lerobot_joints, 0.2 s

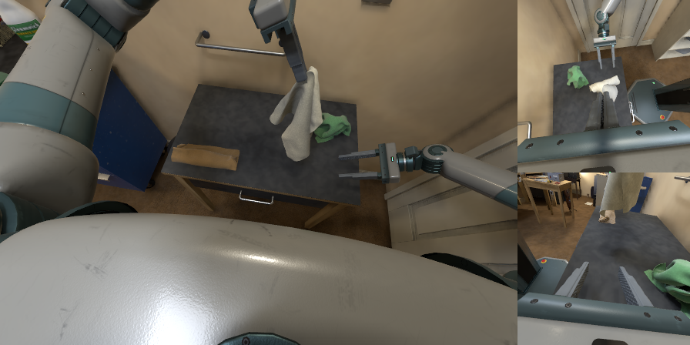R joints 44 67 -80 98 140 -45 -103, 468 -251 833, 1 86 -51, 100 -1 1, 68. L joints 84 25 -62 116 96 -89 1, 500 -28 1172, -1 -45 -89, -100 0 1, 2. Torso joints 766. Base. Camera 115 7 1468, 41 6 -91, 15 -99 0
{"right_j1.pos": 43.7, "right_j2.pos": 66.6, "right_j3.pos": -79.8, "right_j4.pos": 98.4, "right_j5.pos": 140.1, "right_j6.pos": -45.4, "right_j7.pos": -102.6, "right_grip.pos": 53, "left_j1.pos": 84.2, "left_j2.pos": 24.8, "left_j3.pos": -61.6, "left_j4.pos": 115.8, "left_j5.pos": 96.4, "left_j6.pos": -88.7, "left_j7.pos": 1.3, "left_grip.pos": 2, "t1.pos": 765.8, "forward.pos": 0.0, "left.pos": 0.0, "turn_left.pos": 0.0}

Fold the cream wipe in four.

{"right_j1.pos": 43.4, "right_j2.pos": 66.4, "right_j3.pos": -79.7, "right_j4.pos": 98.0, "right_j5.pos": 140.2, "right_j6.pos": -45.4, "right_j7.pos": -103.0, "right_grip.pos": 53, "left_j1.pos": 84.7, "left_j2.pos": 25.5, "left_j3.pos": -59.5, "left_j4.pos": 115.0, "left_j5.pos": 98.2, "left_j6.pos": -88.1, "left_j7.pos": 0.4, "left_grip.pos": 0, "t1.pos": 769.4, "forward.pos": -0.2, "left.pos": 0.0, "turn_left.pos": 0.0}
